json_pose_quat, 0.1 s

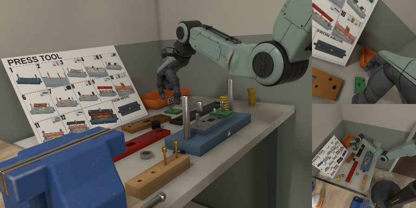R 663 332 64, 0 0 -100, 88 47 0, 55, tips 20 3 149, 20 102 149, 7 52 90, -13 48 80. Base. Camera -389 382 306, 97 0 -24, -2 -100 -8
{"arm": {"position": [0.663, 0.332, 0.064], "rotation": [0.001, 0.515, 0.857, 0.002], "gripper": 0.055, "thumb": [0.020, 0.003, 0.149], "index": [0.020, 0.102, 0.149], "middle": [0.007, 0.052, 0.090], "ring": [-0.013, 0.048, 0.080]}, "base": [0.000, 0.000, 0.000]}

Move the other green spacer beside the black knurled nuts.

{"arm": {"position": [0.666, 0.331, 0.062], "rotation": [0.003, 0.578, 0.816, 0.001], "gripper": 0.045, "thumb": [0.020, 0.010, 0.149], "index": [0.021, 0.093, 0.135], "ring": [-0.013, 0.049, 0.079]}}
